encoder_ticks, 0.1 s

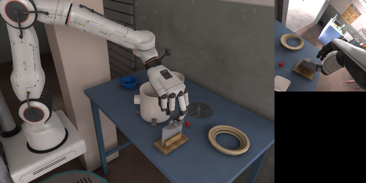R joints 24 1 115 -68 66 76, 471 -338 167, -1 -11 -99, -2 -99 11, 28, tips 21 42 177, 34 91 178, 9 91 178, -14 57 94, -30 55 84. Torso joints 418. Base. Camera -14 -768 664, 50 69 -53, 80 -60 -2
2322,2064,3357,1276,2796,2908,28,21,42,177,34,91,178,9,91,178,-14,57,94,-30,55,84,418,0,0,2048

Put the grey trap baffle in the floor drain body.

2319,2089,3362,1271,2771,2941,28,21,42,177,34,91,179,9,91,178,-14,56,94,-30,55,84,418,0,0,2048
